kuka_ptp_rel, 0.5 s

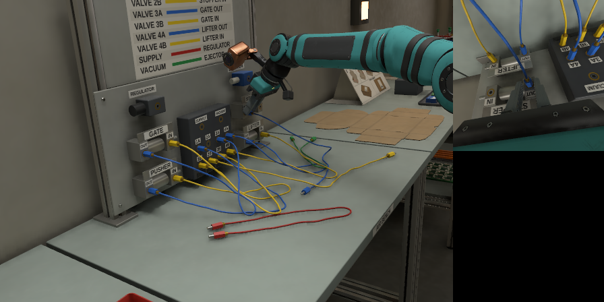R joints -8 20 72 19 54 -31, 971 191 172, 51 34 -79, -55 84 0, 23. Camera -236 702 472, 90 -31 -31, -35 -93 -7

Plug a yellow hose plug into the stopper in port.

PTP_REL {A1 1.44, A2 -7.13, A3 10.11, A4 -15.58, A5 -7.27, A6 26.22}
